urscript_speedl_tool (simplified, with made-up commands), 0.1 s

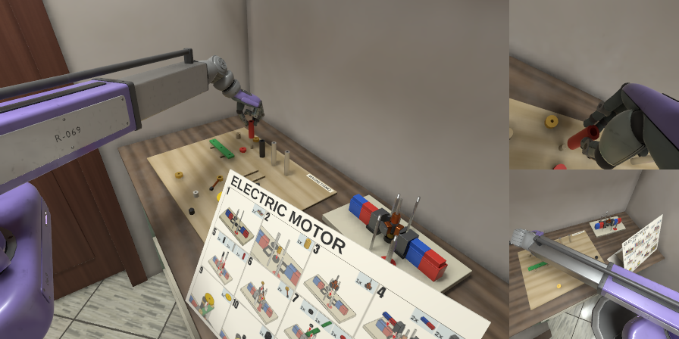R -27 465 977, 1 100 1, 97 -1 23, 12, tips 15 33 122, 24 59 122, 6 62 123, -9 29 68, -17 30 58. Base. Camera 584, -2 57 82, 100 3 0

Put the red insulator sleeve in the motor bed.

speedl(in_tool([-0.063, 0.023, -0.168, 0.00, 0.00, 0.19]), a=5)
rq_move(255)
set_thumb([0.000, 0.000, 0.000])
set_index([0.000, 0.000, 0.000])
set_middle([0.000, 0.000, 0.000])
set_ring([0.000, 0.002, -0.010])
set_little([-0.002, 0.009, -0.013])
set_base([0.000, 0.000, 0.00])
